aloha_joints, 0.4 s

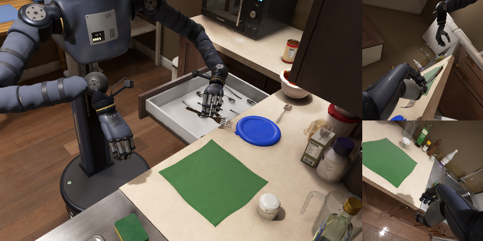R joints 60 49 -64 116 41 -81 60, 542 -188 1023, 0 0 -100, 100 1 0, 34, tips 15 22 125, 21 71 126, 4 71 125, -12 72 122, -27 74 109. L joints 12 57 -29 101 134 -30 -85, 521 202 976, 40 -54 -74, -40 62 -67, 0, tips 15 -42 123, 20 -56 126, 4 -55 125, -12 -50 121, -27 -53 109. Torso joints 776. Base. Camera 1175 -554 1741, -56 54 -63, 65 76 7
[0.214, 0.987, -0.505, 1.760, 2.337, -0.529, -1.482, 0.00, 0.015, -0.042, 0.123, 0.020, -0.056, 0.126, 0.004, -0.055, 0.125, -0.012, -0.050, 0.121, -0.027, -0.053, 0.109, 1.048, 0.860, -1.123, 2.030, 0.724, -1.420, 1.054, 0.35, 0.015, 0.022, 0.125, 0.021, 0.071, 0.126, 0.004, 0.071, 0.125, -0.012, 0.072, 0.122, -0.027, 0.074, 0.109, 0.776, 0.000, 0.000, 0.000]

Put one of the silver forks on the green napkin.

[0.633, 0.994, -1.036, 1.769, 2.101, -0.017, -1.107, 0.00, 0.016, -0.055, 0.118, 0.020, -0.043, 0.121, 0.004, -0.052, 0.122, -0.012, -0.050, 0.120, -0.027, -0.053, 0.109, 1.049, 0.861, -1.122, 2.030, 0.726, -1.421, 1.053, 0.35, 0.015, 0.022, 0.125, 0.021, 0.071, 0.126, 0.004, 0.071, 0.125, -0.012, 0.071, 0.122, -0.027, 0.074, 0.109, 0.775, 0.000, 0.000, 0.000]
